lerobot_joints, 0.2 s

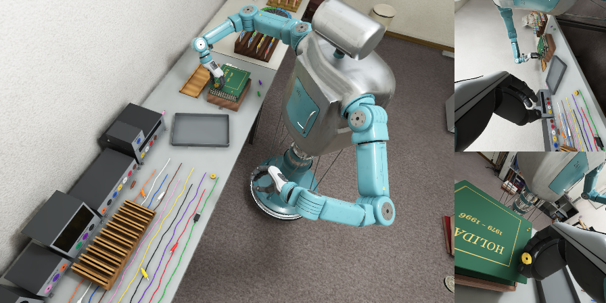R joints 77 67 -86 81 120 -88 -113, 396 -385 129, 0 1 -100, -52 85 1, 27, tips 15 26 124, 23 68 125, 7 68 125. L joints 27 60 -1 107 114 -73 -94, 468 293 301, 60 -33 -73, 25 94 -21, 15, tips 15 -32 125, 24 -62 125, 6 -62 126. Torso joints 327. Base. Camera 730 643 1110, -22 -51 -83, -95 31 5
{"right_j1.pos": 76.8, "right_j2.pos": 66.9, "right_j3.pos": -86.3, "right_j4.pos": 81.0, "right_j5.pos": 120.2, "right_j6.pos": -87.6, "right_j7.pos": -112.6, "right_grip.pos": 28, "right_thumb_x.pos": 15.3, "right_thumb_y.pos": 25.9, "right_thumb_z.pos": 124.3, "right_index_x.pos": 23.3, "right_index_y.pos": 68.3, "right_index_z.pos": 125.0, "right_middle_x.pos": 6.8, "right_middle_y.pos": 67.6, "right_middle_z.pos": 124.9, "left_j1.pos": 26.7, "left_j2.pos": 60.5, "left_j3.pos": -1.2, "left_j4.pos": 106.7, "left_j5.pos": 113.8, "left_j6.pos": -73.1, "left_j7.pos": -93.8, "left_grip.pos": 16, "left_thumb_x.pos": 15.1, "left_thumb_y.pos": -31.6, "left_thumb_z.pos": 124.6, "left_index_x.pos": 23.9, "left_index_y.pos": -61.7, "left_index_z.pos": 125.5, "left_middle_x.pos": 6.1, "left_middle_y.pos": -62.1, "left_middle_z.pos": 125.6, "t1.pos": 326.6, "forward.pos": 0.0, "left.pos": 0.0, "turn_left.pos": 0.0}

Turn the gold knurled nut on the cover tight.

{"right_j1.pos": 80.3, "right_j2.pos": 59.9, "right_j3.pos": -89.4, "right_j4.pos": 78.0, "right_j5.pos": 112.9, "right_j6.pos": -99.5, "right_j7.pos": -131.0, "right_grip.pos": 28, "right_thumb_x.pos": 15.1, "right_thumb_y.pos": 25.1, "right_thumb_z.pos": 124.0, "right_index_x.pos": 23.3, "right_index_y.pos": 68.3, "right_index_z.pos": 124.9, "right_middle_x.pos": 6.8, "right_middle_y.pos": 67.5, "right_middle_z.pos": 124.9, "left_j1.pos": 26.7, "left_j2.pos": 60.5, "left_j3.pos": -1.2, "left_j4.pos": 106.7, "left_j5.pos": 113.9, "left_j6.pos": -73.2, "left_j7.pos": -93.8, "left_grip.pos": 16, "left_thumb_x.pos": 14.8, "left_thumb_y.pos": -32.0, "left_thumb_z.pos": 125.1, "left_index_x.pos": 23.7, "left_index_y.pos": -61.8, "left_index_z.pos": 125.9, "left_middle_x.pos": 6.1, "left_middle_y.pos": -62.2, "left_middle_z.pos": 125.7, "t1.pos": 326.4, "forward.pos": -0.1, "left.pos": 0.0, "turn_left.pos": 0.0}
